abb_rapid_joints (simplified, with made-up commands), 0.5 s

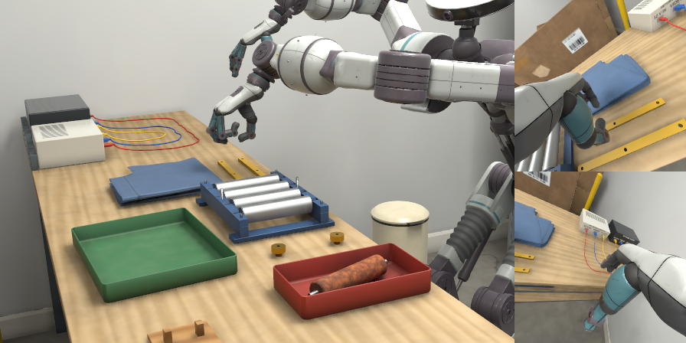R joints 98 135 -47 129 91 -69 51, 361 -651 236, 0 0 -100, 71 -70 0, 119, tips 21 -14 152, 30 130 154, 6 130 155. L joints 135 -9 -89 86 63 -82 78, 661 -394 97, 0 1 -100, -95 32 0, 16, tips 24 -33 133, 26 -83 135, 9 -55 92. Torso joints 291. Base. Camera 1782 1117 575, -60 -75 -29, -77 63 -4
T_ROB_R: MoveAbsJ [97.6,135.2,-47.3,128.6,91.2,-69.2,50.7], v10, fine, tool0;
T_ROB_R: g_MoveTo 119.0;
T_ROB_R: Set_thumb [21.3,-13.6,151.9];
T_ROB_R: Set_index [29.9,129.6,153.6];
T_ROB_R: Set_middle [5.8,130.3,154.5];
T_ROB_L: MoveAbsJ [135.1,-8.6,-89.5,85.9,63.4,-81.7,78.1], v10, fine, tool0;
T_ROB_L: g_MoveTo 15.6;
T_ROB_L: Set_thumb [24.5,-33.0,132.7];
T_ROB_L: Set_index [25.7,-83.4,134.8];
T_ROB_L: Set_middle [8.7,-54.5,92.3];
Set_torso [291.4];
Set_base [0.0,0.0,0.0];

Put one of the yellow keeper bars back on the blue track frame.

T_ROB_R: MoveAbsJ [97.6,135.2,-47.5,128.6,91.1,-69.1,50.8], v10, fine, tool0;
T_ROB_R: Set_thumb [21.2,-13.5,151.9];
T_ROB_L: MoveAbsJ [131.4,-9.0,-93.3,86.7,59.4,-79.6,81.3], v150, fine, tool0;
T_ROB_L: g_MoveTo 16.1;
T_ROB_L: Set_thumb [24.3,-32.2,133.0];
T_ROB_L: Set_index [25.6,-83.8,134.9];
T_ROB_L: Set_middle [8.3,-54.6,92.6];
Set_torso [292.5];
